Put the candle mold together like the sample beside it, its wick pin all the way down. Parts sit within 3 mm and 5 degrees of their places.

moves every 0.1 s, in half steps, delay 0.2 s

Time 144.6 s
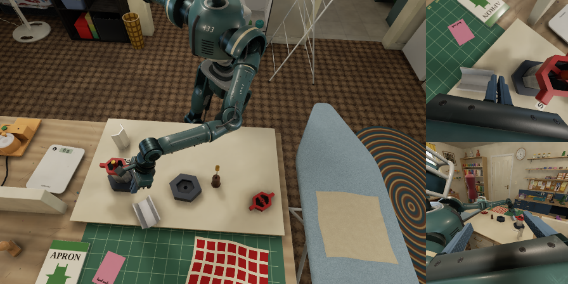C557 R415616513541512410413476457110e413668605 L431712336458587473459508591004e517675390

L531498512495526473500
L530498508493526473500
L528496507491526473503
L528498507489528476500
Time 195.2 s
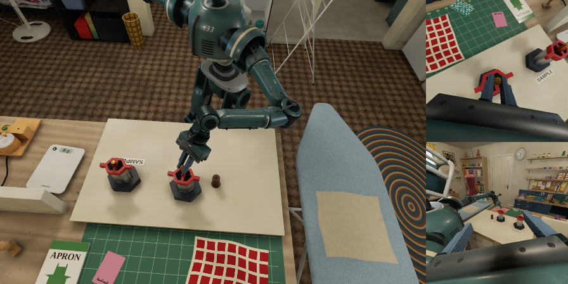C557 R415616513541512410413476457110e414668605 L475692347459583462430498572015e567664390

L502526500
L502524500
L500516500
hold
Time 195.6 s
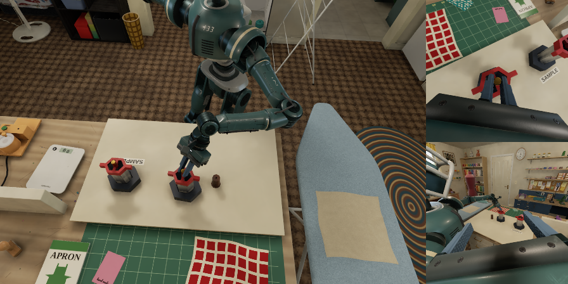C557 R415616513541512410413476457110e414668605 L475698347459583462430498572015e568666390

hold
hold
L502502500500500500515
hold
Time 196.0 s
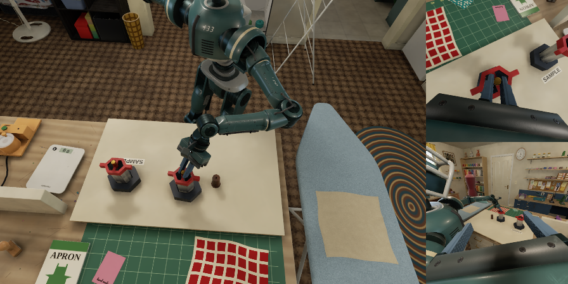C557 R415616513541512410413476457110e414668605 L475700347459583462430498572015e569666390

hold
hold
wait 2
L498480500
L500460500500500500515
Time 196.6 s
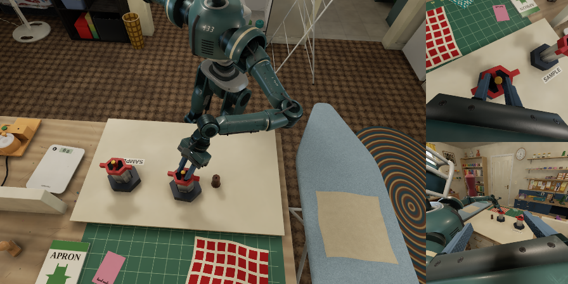C557 R415616513541512410413476457110e414668605 L476701347459583462430499572030e569666390

L507442503
L520440506500500500528
L547448513
L576466522500500500523
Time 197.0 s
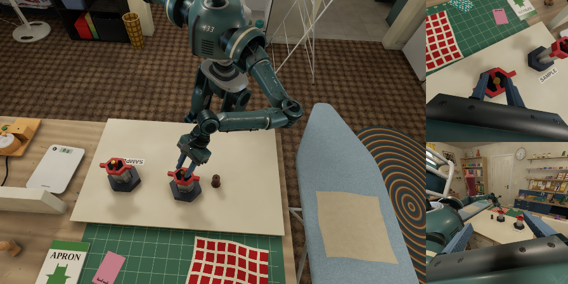C557 R415616513541512410413476457110e414668605 L476695347459583462430499572036e568665390

L593478527
L595486528502500502517
L593488529e587436571
L589488527500500500509
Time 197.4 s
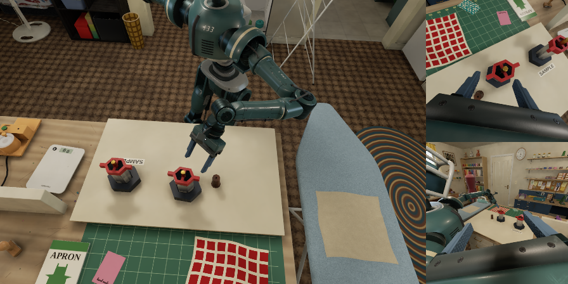C557 R415616513541512410413476457110e413668605 L490686351459582461430499572072e581657396

L572490523
L554494516
L528498509
hold
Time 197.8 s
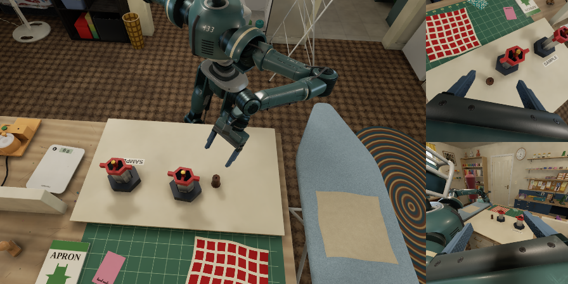C557 R415615513541512410413476457110e413668605 L507683357458582461430499571090e597644411

hold
hold
hold
hold
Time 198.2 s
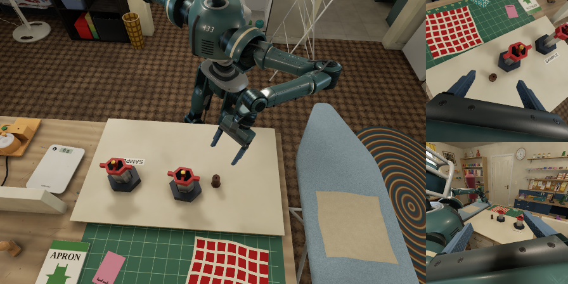C557 R415616513541512410413476457110e413668605 L511683358458582461430498572090e600642415

hold
hold
hold
hold
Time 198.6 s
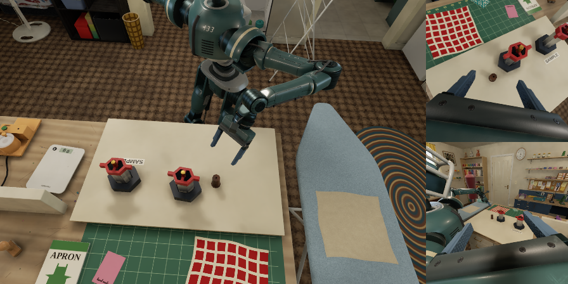C557 R415616513541512410413476457110e413668605 L511683358458582461430498572090e600642414

hold
hold
hold
hold
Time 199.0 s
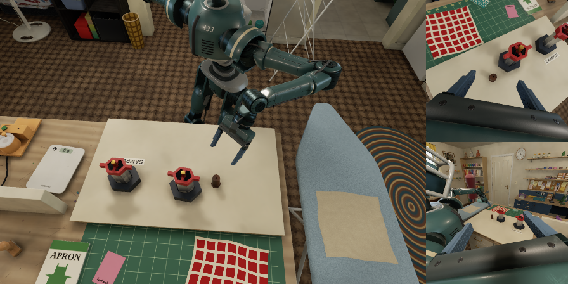C557 R415616513541512410413476457110e413668605 L511683358458582461430498572090e600642414

done
